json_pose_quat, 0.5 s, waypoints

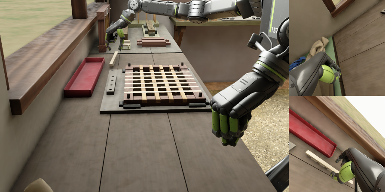R 545 -640 61, 0 0 -100, 98 -19 0, 19, tips 15 23 124, 15 70 125, 7 43 74, -10 41 66, -21 39 59. L 444 356 85, -1 -1 -100, -100 -1 1, 0, tips 14 -38 123, 19 -49 125, 6 -44 68, -10 -41 60, -21 -40 55. Base. Camera 706 836 378, -19 -91 -36, -98 20 -1
{"right": {"position": [0.545, -0.640, 0.061], "rotation": [0.001, -0.772, -0.635, 0.000], "gripper": 0.019, "thumb": [0.015, 0.023, 0.124], "index": [0.015, 0.070, 0.125], "middle": [0.007, 0.043, 0.074], "ring": [-0.010, 0.041, 0.066], "little": [-0.021, 0.039, 0.059]}, "left": {"position": [0.444, 0.356, 0.085], "rotation": [0.007, 0.709, -0.705, -0.001], "gripper": 0.000, "thumb": [0.014, -0.038, 0.123], "index": [0.019, -0.049, 0.125], "middle": [0.006, -0.044, 0.068], "ring": [-0.010, -0.041, 0.060], "little": [-0.021, -0.040, 0.055]}, "base": [0.000, 0.000, 0.000]}

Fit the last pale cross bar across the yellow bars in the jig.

{"right": {"position": [0.549, -0.648, 0.041], "rotation": [0.000, -0.784, -0.621, 0.001], "middle": [0.006, 0.044, 0.073], "ring": [-0.010, 0.041, 0.065], "little": [-0.022, 0.039, 0.059]}, "left": {"position": [0.444, 0.357, 0.085], "rotation": [0.001, 0.712, -0.702, 0.001], "thumb": [0.015, -0.041, 0.122], "index": [0.019, -0.051, 0.125]}}
